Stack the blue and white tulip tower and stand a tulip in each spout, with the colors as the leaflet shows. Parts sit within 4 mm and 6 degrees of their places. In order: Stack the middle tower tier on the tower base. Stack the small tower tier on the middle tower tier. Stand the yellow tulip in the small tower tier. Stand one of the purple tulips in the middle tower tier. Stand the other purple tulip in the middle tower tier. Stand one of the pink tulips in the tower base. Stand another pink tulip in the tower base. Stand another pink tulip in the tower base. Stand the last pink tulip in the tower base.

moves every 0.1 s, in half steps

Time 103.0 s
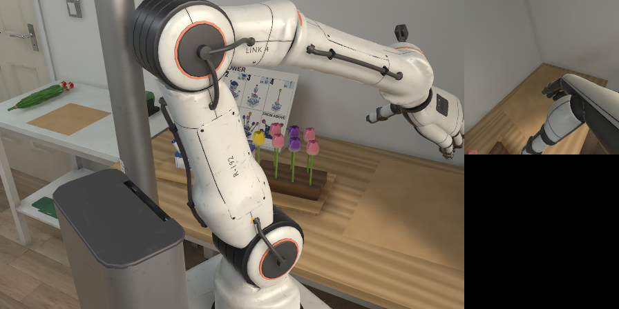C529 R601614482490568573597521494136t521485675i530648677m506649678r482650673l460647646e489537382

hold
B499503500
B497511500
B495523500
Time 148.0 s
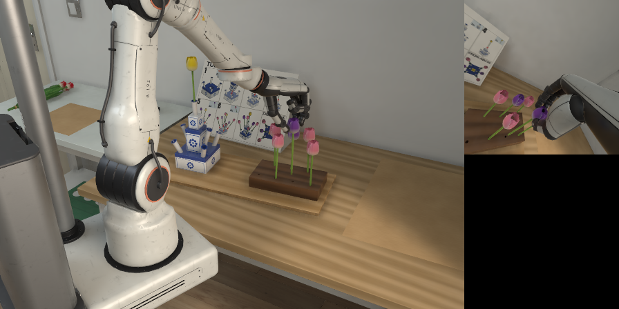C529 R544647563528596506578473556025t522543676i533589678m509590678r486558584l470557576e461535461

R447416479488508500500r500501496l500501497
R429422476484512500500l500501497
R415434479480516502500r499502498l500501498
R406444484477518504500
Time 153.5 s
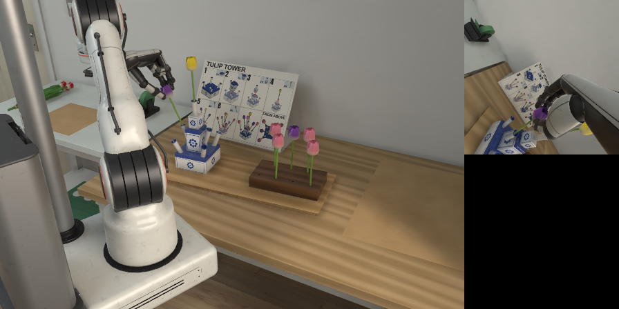C529 R441645625557582502536473589025t520543677i533588678m509591679r486561580l469559572e431557503

R501498497
hold
hold
hold
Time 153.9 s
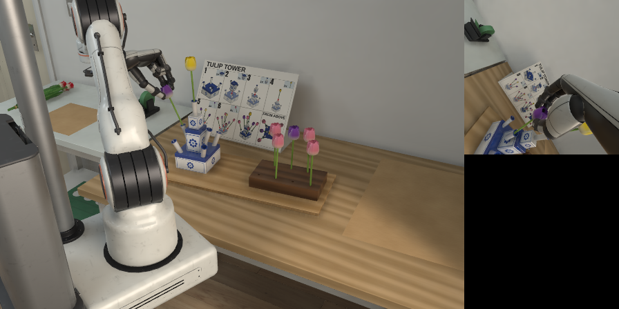C529 R441645625557582502536473589025t520543677i533588678m509591679r486561580l469559572e431557502

Rt502511497i500496499m500493497
Rt501505499i500498500m500497499
Rt500499500i500501500m500501500
Rm500501500
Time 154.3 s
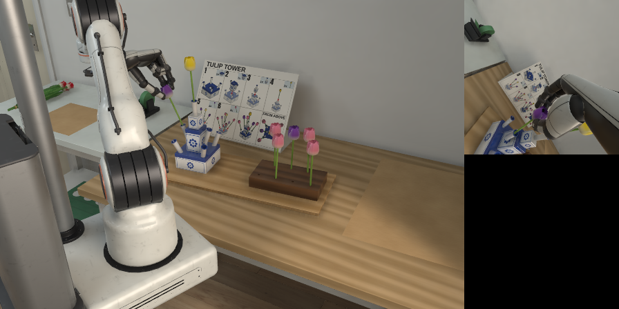C529 R441645625557582502536473589027t521542677i534589678m509592679r486561580l469559572e431557502

R502500499t500498500i500502500m500502500
Rt500498500i500503500m500502500
Rt500497500i500504500m500503500
Ri500502500
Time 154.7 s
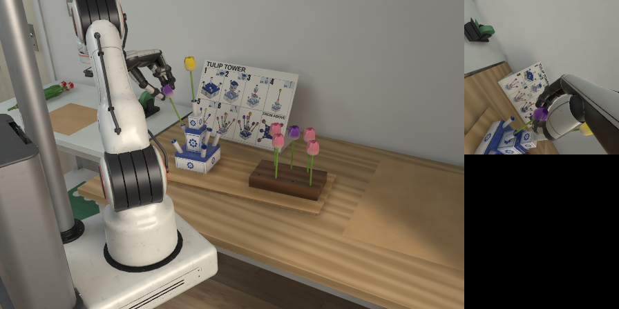C529 R442645625557582502536473589033t520539677i534593678m509595679r486561580l469559572e431557503

Ri500501500r501497504l499499502
Rt501500500i500501500m500500499r501497509l500497508
Rm500499499r501497509l500498506
Rr499499504l502497505
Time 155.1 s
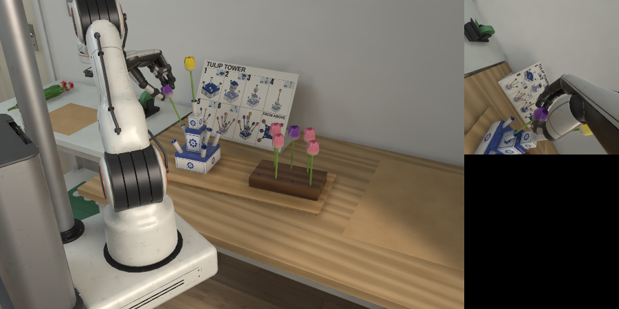C529 R442645625557582502536473589034t521539677i534594678m509595678r487557588l469556579e431557503

Rr499500503l502498504
Rr499501504
Rr500501504
R501496497t500499500i500502500m500501500r500500503l500501502
